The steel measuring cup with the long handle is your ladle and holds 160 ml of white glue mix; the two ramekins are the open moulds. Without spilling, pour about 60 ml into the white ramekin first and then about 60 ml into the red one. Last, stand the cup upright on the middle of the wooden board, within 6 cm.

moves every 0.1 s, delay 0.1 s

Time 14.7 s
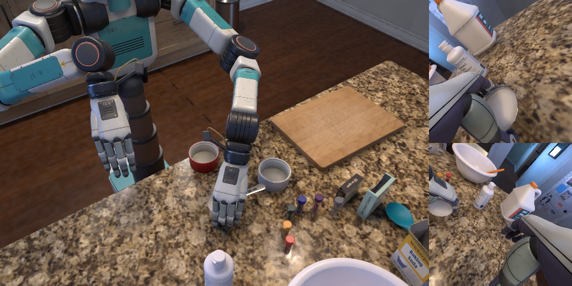C545 R448643383500600501531501405093t515490622i521603619m504605623r487606620l472601598e360618401 L504685374500600501527499596072t514495622i521402621m503414623r488411620l472410604e516638478

L506471504
L515465509e514483507
L524466515e519483513
L534475520e521489519
L540487524e520496521
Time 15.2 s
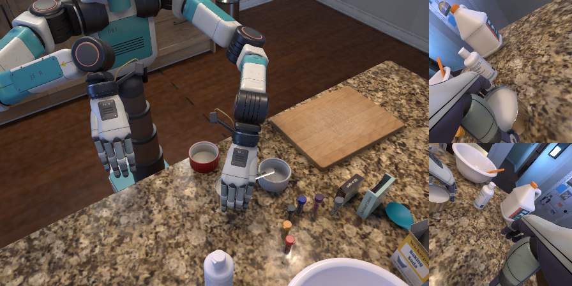C545 R448643383500600501531501405093t515490622i521603619m504605623r487606620l472601598e360618401 L512670379501600502528498596072t515495623i521403621m504414623r488412620l472411604e524630483

L544495526500500499500e520498525
L544499526499500498500
L543501525499500496500
L540501524499500495500
L535499520499500496500
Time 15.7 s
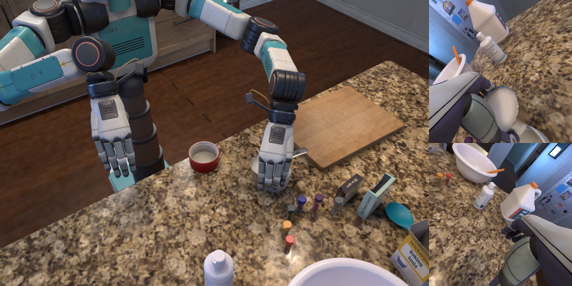C545 R448643383500600501531501405093t515490622i521603619m504605623r487606620l472601598e360618401 L533668391504600500527498596072t515495623i521403621m504414623r488412620l472411604e532631494

L529499517500500497500
L521500512500500498500
L513500508
L506499504
hold
